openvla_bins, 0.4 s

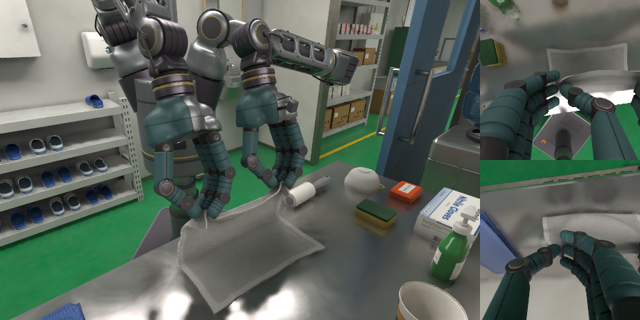R -88 99 598, 19 97 14, 82 -24 52, 2, tips 0 -14 230, 37 12 233, 0 16 235, -37 12 233. L 93 47 716, 18 97 14, -86 23 -46, 2, tips 0 14 229, 37 -12 233, 0 -16 234, -37 -13 233. Camera 493, 1 -91 -42

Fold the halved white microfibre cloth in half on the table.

155 186 110 132 127 131 0 128 128 128 128 128 128 128 128 128 128 128 128 156 186 110 132 124 131 0 128 128 128 128 128 128 128 128 128 128 128 128
